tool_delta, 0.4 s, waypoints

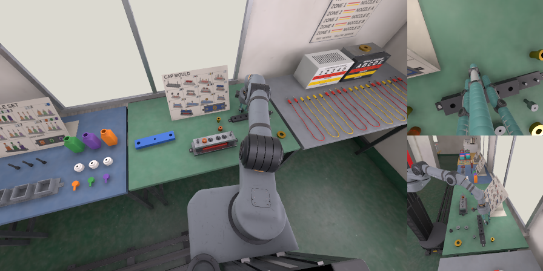R 273 863 791, 4 97 24, 70 -20 69, 34. Base. Head -8 57. Camera 893, 0 84 55, 100 0 0

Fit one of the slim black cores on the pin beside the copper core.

R501500500500500500479 B500500500
